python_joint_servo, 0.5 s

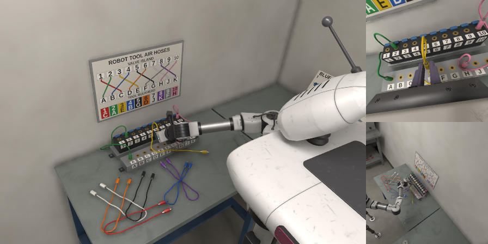R joints 49 97 -99 114 -137 57 77, 853 83 125, 76 11 -65, 14 -99 0, 14. Torso joints 620. Base. Camera -142 542 1025, 69 -41 -60, -47 -88 6
arm.servo_j([0.851, 1.692, -1.732, 1.997, -2.385, 1.003, 1.338])
arm.gripper.move(0.014)
torso.move(0.620)
base.move(0.000, 0.000, 0.000)

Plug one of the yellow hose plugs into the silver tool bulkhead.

arm.servo_j([0.838, 1.658, -1.776, 1.988, -2.457, 0.997, 1.374])
arm.gripper.move(0.000)
torso.move(0.619)
